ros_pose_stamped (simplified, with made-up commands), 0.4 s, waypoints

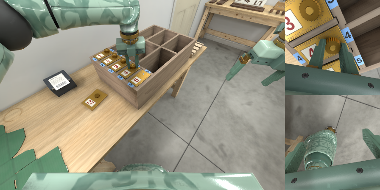R 427 -373 237, 0 1 -100, -21 -98 -1, 110. L 569 47 184, 1 0 -100, 12 -99 0, 27. Base. Head 0 54. Camera 172 0 499, 58 0 -81, 0 -100 0
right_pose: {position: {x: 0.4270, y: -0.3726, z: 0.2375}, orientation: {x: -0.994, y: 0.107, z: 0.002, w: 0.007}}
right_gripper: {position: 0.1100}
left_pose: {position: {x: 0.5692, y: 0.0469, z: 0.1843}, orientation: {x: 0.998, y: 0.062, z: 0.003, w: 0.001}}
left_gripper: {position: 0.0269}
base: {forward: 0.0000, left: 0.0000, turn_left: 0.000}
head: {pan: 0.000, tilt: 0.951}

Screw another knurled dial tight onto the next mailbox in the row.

right_pose: {position: {x: 0.4268, y: -0.3726, z: 0.2374}, orientation: {x: -0.994, y: 0.107, z: 0.002, w: 0.007}}
left_pose: {position: {x: 0.5687, y: 0.0462, z: 0.1847}, orientation: {x: 0.933, y: -0.360, z: 0.002, w: 0.002}}
left_gripper: {position: 0.0001}
